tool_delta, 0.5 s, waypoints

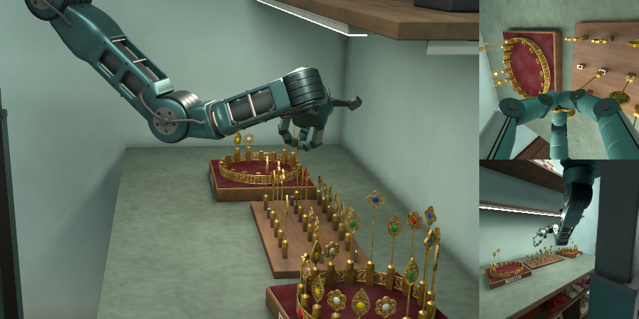R 132 356 1361, -6 79 61, -43 53 -73, 0, tips 0 -7 152, 6 4 151, -9 5 153. Base. Camera 534, 0 28 96, 100 -1 0

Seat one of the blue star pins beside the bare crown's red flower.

R475431508498499500502t500513493i485492490m519489488 B500500500
